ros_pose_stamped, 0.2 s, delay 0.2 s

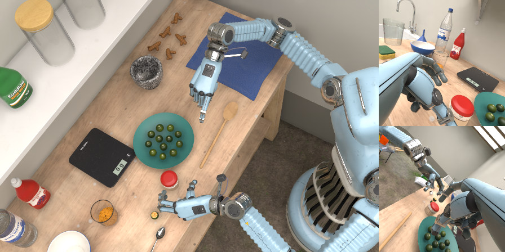R 536 -254 197, 16 8 -98, 54 83 15, 28, tips 17 59 127, 25 146 127, 6 60 77, -9 59 62, -16 49 81. L 709 -17 97, 17 -80 -57, -98 -20 -2, 91, tips 15 -14 123, 25 -120 127, 6 -124 127, -9 -58 62, -17 -49 77. Camera 593 457 1476, 1 -45 -89, -97 21 -12
right_pose: {position: {x: 0.5362, y: -0.2537, z: 0.1973}, orientation: {x: 0.287, y: 0.954, z: 0.060, w: 0.063}}
right_gripper: {position: 0.0277}
right_thumb: {thumb_x: 0.0171, thumb_y: 0.0590, thumb_z: 0.1274}
right_index: {index_x: 0.0248, index_y: 0.1463, index_z: 0.1274}
right_middle: {middle_x: 0.0057, middle_y: 0.0601, middle_z: 0.0765}
right_ring: {ring_x: -0.0093, ring_y: 0.0587, ring_z: 0.0618}
right_little: {little_x: -0.0158, little_y: 0.0487, little_z: 0.0810}
left_pose: {position: {x: 0.7086, y: -0.0173, z: 0.0971}, orientation: {x: 0.684, y: -0.565, z: 0.362, w: 0.286}}
left_gripper: {position: 0.0914}
left_thumb: {thumb_x: 0.0151, thumb_y: -0.0141, thumb_z: 0.1227}
left_index: {index_x: 0.0250, index_y: -0.1202, index_z: 0.1274}
left_middle: {middle_x: 0.0064, middle_y: -0.1236, middle_z: 0.1270}
left_ring: {ring_x: -0.0093, ring_y: -0.0584, ring_z: 0.0622}
left_little: {little_x: -0.0165, little_y: -0.0492, little_z: 0.0767}

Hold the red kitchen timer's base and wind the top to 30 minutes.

right_pose: {position: {x: 0.6144, y: -0.1943, z: 0.1754}, orientation: {x: 0.116, y: 0.975, z: 0.053, w: 0.180}}
right_gripper: {position: 0.0274}
right_thumb: {thumb_x: 0.0160, thumb_y: 0.0597, thumb_z: 0.1275}
right_index: {index_x: 0.0248, index_y: 0.1461, index_z: 0.1274}
right_middle: {middle_x: 0.0064, middle_y: 0.0600, middle_z: 0.0719}
right_ring: {ring_x: -0.0096, ring_y: 0.0585, ring_z: 0.0627}
right_little: {little_x: -0.0141, little_y: 0.0492, little_z: 0.0761}
left_pose: {position: {x: 0.7133, y: -0.0180, z: 0.0924}, orientation: {x: 0.686, y: -0.563, z: 0.363, w: 0.285}}
left_thumb: {thumb_x: 0.0153, thumb_y: -0.0144, thumb_z: 0.1230}
left_index: {index_x: 0.0250, index_y: -0.1205, index_z: 0.1274}
left_middle: {middle_x: 0.0064, middle_y: -0.1238, middle_z: 0.1274}
left_ring: {ring_x: -0.0096, ring_y: -0.0583, ring_z: 0.0628}
left_little: {little_x: -0.0146, little_y: -0.0504, little_z: 0.0716}
